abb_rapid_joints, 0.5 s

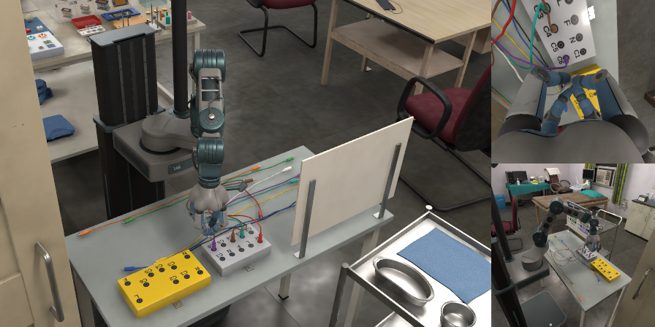R joints -35 70 22 97 2 56 32, 538 -154 134, 6 -7 -100, 36 -93 9, 7, tips 0 -20 156, 11 0 154, 0 6 156, -12 0 157. Torso joints 580. Base. Camera 1520 -892 1289, -60 53 -60, 63 77 5
MoveAbsJ [-35.4,70.4,22.1,96.8,2.4,55.7,31.6], vmax, fine, tool0;
g_MoveTo 7.0;
Set_thumb [0.0,-19.6,156.1];
Set_index [10.8,0.0,154.2];
Set_middle [0.0,6.3,156.1];
Set_ring [-11.8,0.0,156.6];
Set_torso [580.2];
Set_base [0.0,0.0,0.0];

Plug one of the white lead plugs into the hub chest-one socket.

MoveAbsJ [-24.1,46.6,42.0,76.1,19.8,72.9,28.2], vmax, fine, tool0;
g_MoveTo 0.0;
Set_thumb [0.0,1.2,144.7];
Set_index [-16.2,0.0,134.8];
Set_middle [0.0,-24.9,131.4];
Set_ring [21.2,2.0,131.6];
